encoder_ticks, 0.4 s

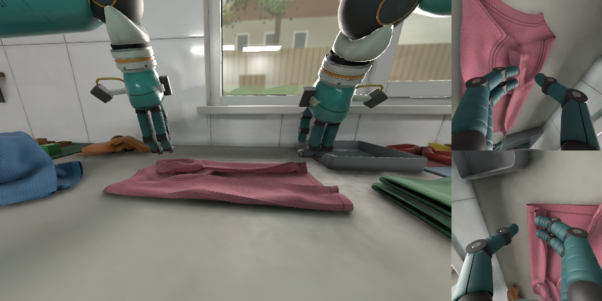R joints 114 69 -84 127 58 -77 -88, 538 -143 860, 56 0 -83, -83 1 -56, 26, tips 0 -22 145, 12 21 146, -12 22 146. L joints 93 70 -53 127 -110 91 93, 506 174 866, 39 -2 -92, 89 29 37, 25, tips 0 21 145, 12 -21 146, -12 -21 146. Torso joints 365. Base. Head 5 15. Camera 186 8 935, 96 9 -26, 9 -100 0
3348,2831,1093,3498,2703,1168,1046,26,0,-22,145,12,21,146,-12,22,146,3103,2845,1443,3490,791,3083,3102,25,0,21,145,12,-21,146,-12,-21,146,365,0,0,2048,2106,2219

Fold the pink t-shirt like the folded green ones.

3393,2795,1113,3309,2963,1165,849,21,0,-20,146,12,19,146,-12,20,146,3151,2794,1443,3319,903,3121,2918,21,0,20,146,12,-18,146,-12,-18,146,367,0,0,2048,2106,2221
